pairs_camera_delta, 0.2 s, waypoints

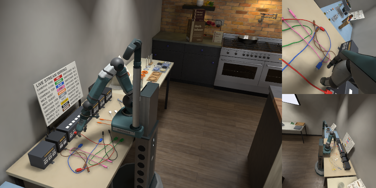R -437 293 1708, -8 65 75, -51 62 -59, 22, tips 15 21 124, 15 72 125, 7 44 74. Base. Camera 2043, 3 -88 -48

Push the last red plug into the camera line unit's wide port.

position x=+19 y=+43 z=-58 rotation rx=-0.7 ry=-18.0 rz=-1.6 grip=-1 thumb thumb_x=+0 thumb_y=+0 thumb_z=+0 middle middle_x=+0 middle_y=+0 middle_z=+0
